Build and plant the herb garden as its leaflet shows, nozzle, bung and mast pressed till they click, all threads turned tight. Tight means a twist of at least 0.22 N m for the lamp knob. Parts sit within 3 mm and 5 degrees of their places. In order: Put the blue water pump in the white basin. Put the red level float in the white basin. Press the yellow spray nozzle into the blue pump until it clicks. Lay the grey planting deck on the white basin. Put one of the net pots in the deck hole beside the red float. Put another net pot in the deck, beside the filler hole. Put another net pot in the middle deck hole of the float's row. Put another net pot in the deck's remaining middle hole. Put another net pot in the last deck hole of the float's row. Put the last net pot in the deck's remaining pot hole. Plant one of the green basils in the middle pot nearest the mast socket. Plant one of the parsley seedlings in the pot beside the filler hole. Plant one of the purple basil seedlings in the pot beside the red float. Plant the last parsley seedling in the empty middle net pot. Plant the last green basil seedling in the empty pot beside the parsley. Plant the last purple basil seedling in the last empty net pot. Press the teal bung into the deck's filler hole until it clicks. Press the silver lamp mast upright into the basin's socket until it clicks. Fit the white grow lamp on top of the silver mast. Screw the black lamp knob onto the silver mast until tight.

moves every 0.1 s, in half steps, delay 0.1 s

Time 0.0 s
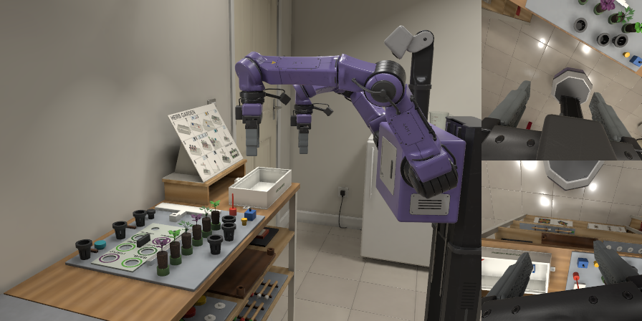C514 R553591643500600500491500400094e609538706 L506570552500600500510500600094e585523524

hold
R500496500 L500496500
R500486500e500486500 L500486500e500486500
R500470500e500470500 L500470500e500470500
R500452500e500452500 L500452500e500452500
R502436500e502440498 L502436500e500442502
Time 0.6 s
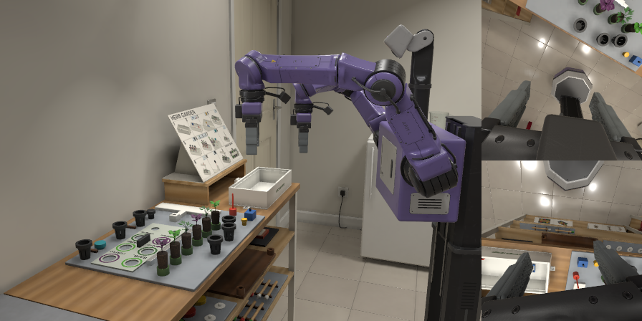C514 R553589643500600500490500400094e609535706 L505568552500600500510500600094e584520524

R502430500e502436498 L502428500e500440502
R502430500e502436498 L500430500e500440502
R500436500e500438498 L500436500e500440502
R500440500e500440500 L500440500e500440500
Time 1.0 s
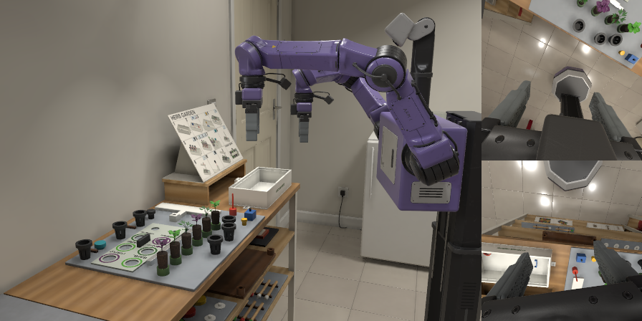C514 R553580643500600500490500400094e610527705 L506559552500600500510500600094e585513524

R500440500e500440500 L500440500e500440500
R500440500e500440500 L500440500e500440500
R500440500e500440500 L500438500e500440500
R500440500e500440500 L500442500e500440500
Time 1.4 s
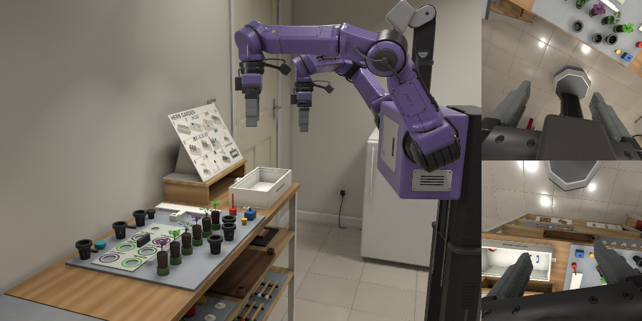C514 R553569643500600500490500400094e610516705 L506548552500600500510500600094e584502524

R500442500e500440500 L500442500e500440500
R500444500e498442500 L500444500e500440498
R500452500e496444502 L500452500e500440496
R500466500e496458502 L500464500e500454496
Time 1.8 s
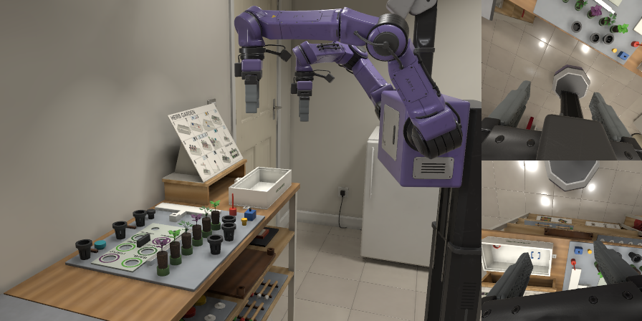C514 R553561643500600500490500400094e610507705 L506540552500600500510500600094e584493524

hold
L500492500
hold
hold
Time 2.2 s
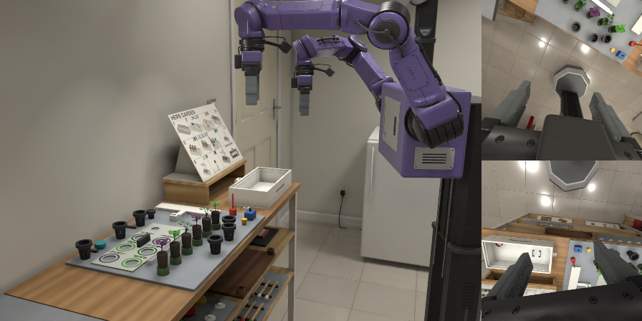C514 R553558643500600500490500400094e609504706 L506537552500600500510500600094e584489524

hold
hold
hold
B501500504
B504500510
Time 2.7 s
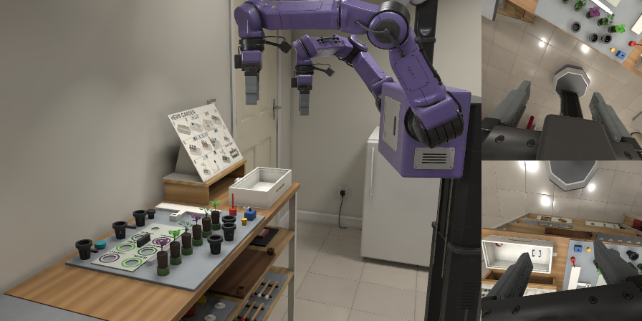C514 R553557643500600500490500400094e609504706 L506536552500600500510500600094e584489524

B507500518
B511500526
R496500496 L498502496 B513500534
B516501541
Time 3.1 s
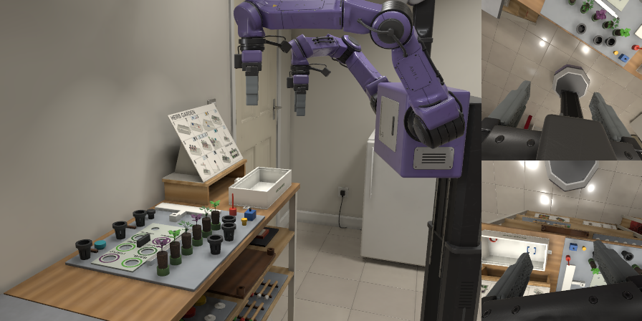C514 R546557637500600500497500400094e598504703 L505536543500600500503500600094e585489520

L500500496 B519501548
B522501554
L500500496 B524501559
B526502566
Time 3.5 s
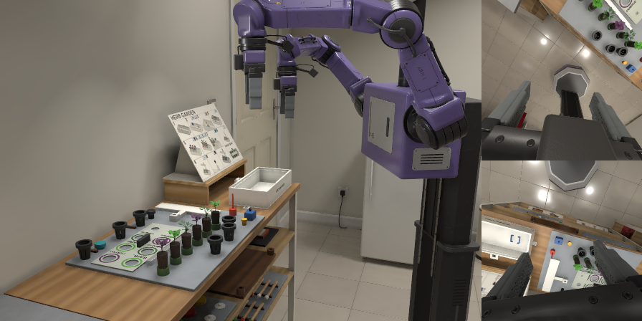C514 R533557623500600500512500401094e574504695 L506536523500600500489500599094e588489512

B529502572
R500500496 B531502576
B532502579
L502500498 B534503584
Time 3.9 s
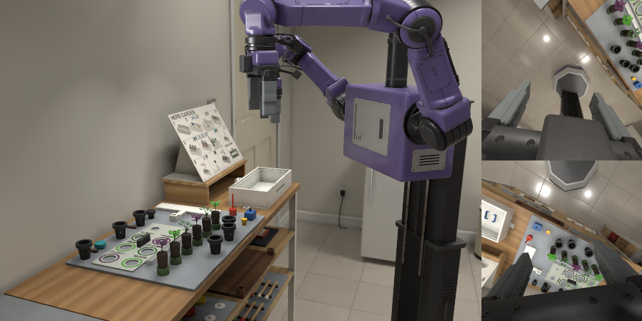C514 R517557598500600500532500405094e543504678 L511536495500600500468500595094e594489502

B535503587
B536503588
B536503589
B537503591
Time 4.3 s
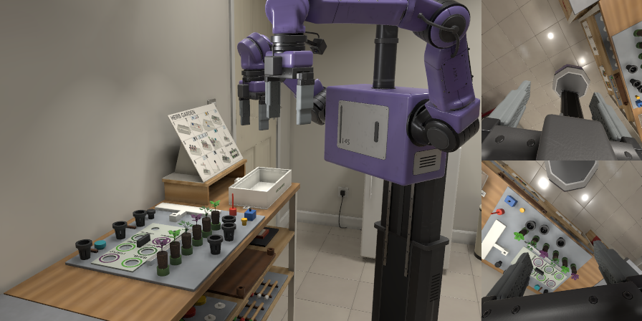C514 R505557566500600500554500416094e511504650 L525537465500600500446500584094e604489491

B537503592
B537503592
B536503591
B535503589
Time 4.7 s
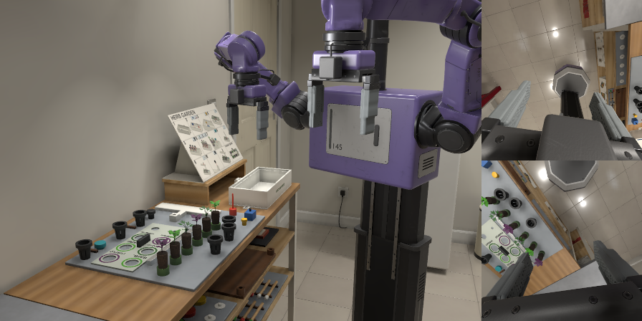C514 R502557531500600500574500432094e486504613 L546537438500600500427500568094e617489484

B535503586
B534503583
B532503579
L500500500 B530503575
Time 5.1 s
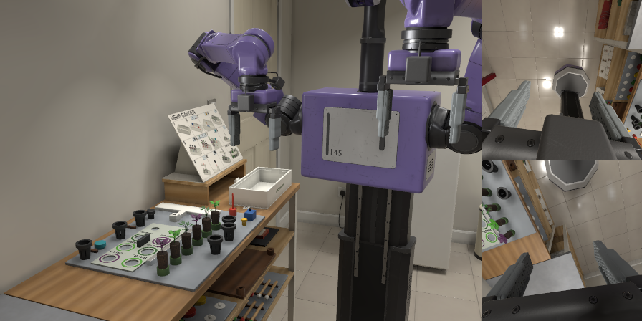C514 R507557498500600500587500451094e472504575 L572537418500600500413500549094e629489480

B529503570
B527502564
B524502558
B521502552
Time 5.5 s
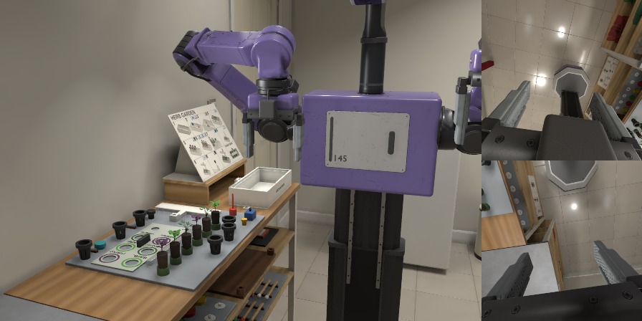C514 R515557476500600500594500466094e468504550 L593537408500600500406500534094e638489478

B519502548
R500498504 L498498502 B516501540
B513501533
B510501526
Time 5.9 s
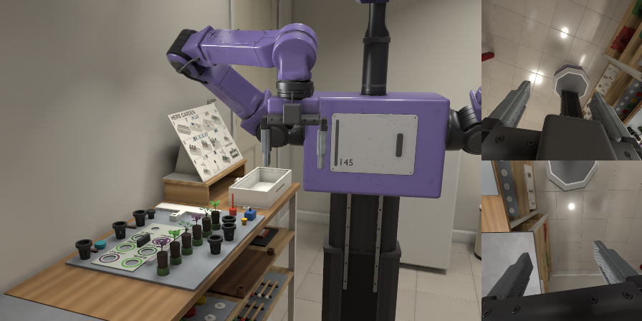C514 R524557460500600500598500479094e468504523 L610537403500600500402500521094e646489478

B507501520
B504501511
R496500504 L496498502 B502501503
B501501496
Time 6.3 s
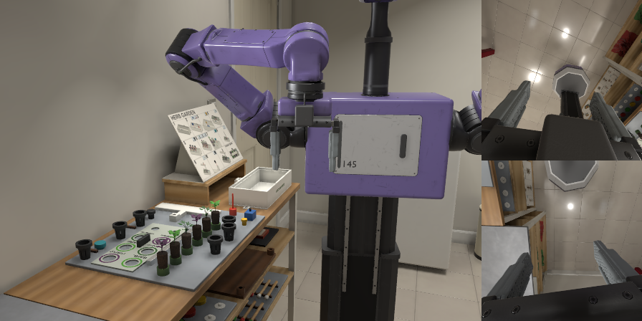C514 R527557456500600500599500483094e469504517 L614537402500600500402500517094e648489478

B502501488
R498500500 L498500500 B504501480
B506501471
L498502498 B507501462
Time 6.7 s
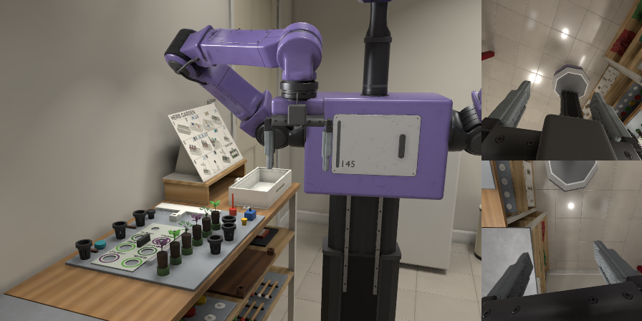C514 R522557458500600500598500478094e467504521 L607536399500600500402500522094e644489474

R498500498 B508501454
B509500447
L496498502 B510500441
R498500502 B512500434
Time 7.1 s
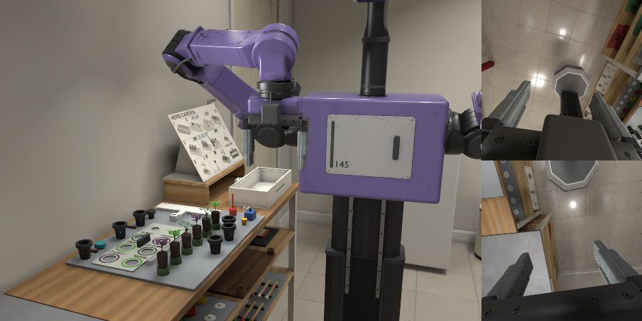C514 R510557463500600500594500465094e464504534 L587536394500600500406500535094e633489463

R498500502 B513500429
L498500498 B514500422
B515500416
B516499412
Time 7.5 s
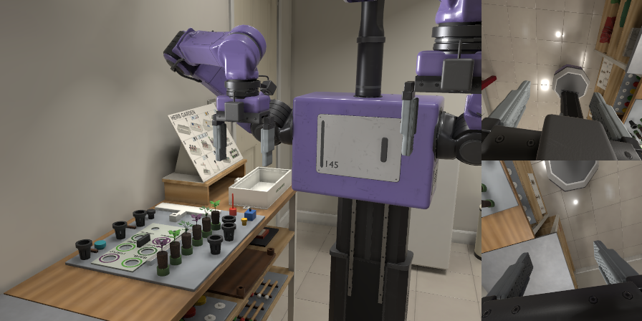C514 R494557474500600500585500448094e462504552 L556537391500600500415500552094e615489450

B516499408
L498500502 B517499405
B517499404
R500500502 B518499401
